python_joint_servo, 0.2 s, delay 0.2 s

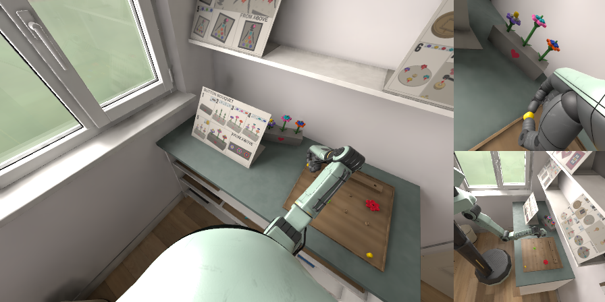R joints 48 30 91 25 -90 -35, 578 -408 887, 4 -1 -100, 99 -11 4, 2, tips 22 40 128, 24 70 131, 8 53 77, -13 50 68. Torso joints 583. Base. Camera 107 -1 1559, 64 0 -77, 0 -100 0
arm.servo_j([0.845, 0.532, 1.589, 0.431, -1.574, -0.609])
arm.gripper.move(0.002)
arm.move_thumb(0.022, 0.040, 0.128)
arm.move_index(0.024, 0.070, 0.131)
arm.move_middle(0.008, 0.053, 0.077)
arm.move_ring(-0.013, 0.050, 0.068)
torso.move(0.583)
base.move(0.000, 0.000, 0.000)

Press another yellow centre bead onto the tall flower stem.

arm.servo_j([0.709, 0.639, 1.525, 0.356, -1.501, -0.448])
arm.gripper.move(0.000)
arm.move_thumb(0.023, 0.046, 0.126)
arm.move_index(0.025, 0.064, 0.128)
arm.move_middle(0.008, 0.054, 0.076)
arm.move_ring(-0.013, 0.052, 0.068)
